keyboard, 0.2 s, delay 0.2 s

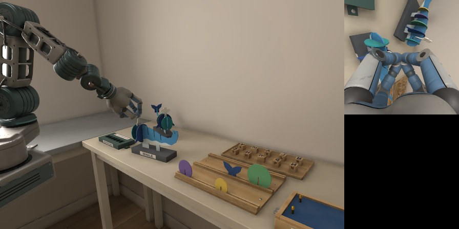R -166 210 922, 46 66 60, 84 -54 -5, 2, tips 0 -11 156, 10 0 156, 0 11 156, -11 0 156. Base. Camera 383, -1 24 97, 100 6 0

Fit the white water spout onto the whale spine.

> f5 x2 index 0 0 1
